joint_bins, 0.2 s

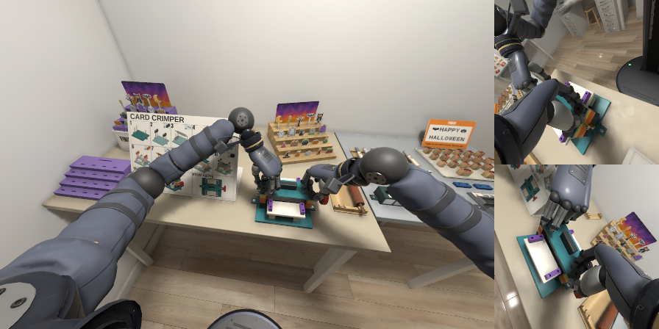R joints 62 43 -55 120 62 -79 26, 491 -97 112, -1 -1 -100, 76 65 -1, 17, tips 14 31 124, 24 63 124, 5 63 124, -9 40 58, -21 39 53. L joints 65 26 -53 92 99 -94 -54, 478 52 112, 0 0 -100, 43 90 0, 18, tips 16 -30 124, 24 -64 125, 6 -62 125, -10 -40 58, -21 -40 53. Torso joints 654. Base. Camera 131 20 522, 72 18 -67, 25 -97 0

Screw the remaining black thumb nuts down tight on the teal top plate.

127 117 125 139 92 96 190 53 127 119 130 128 133 129 128 133 129 128 127 129 128 128 129 139 115 118 106 143 103 78 52 128 135 129 129 124 129 128 125 129 128 128 128 128 128 129 128 128 128 128
